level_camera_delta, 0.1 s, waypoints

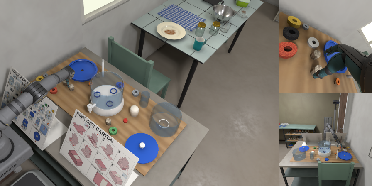R -334 1238 1137, 0 100 0, -20 0 98, 71, tips 13 -3 105, 20 82 106, 6 81 106. Base. Camera 1317, 9 75 66, 99 -11 0

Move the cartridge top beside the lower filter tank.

R501500499500500500500t500501500i500500500m500500500 B500508500
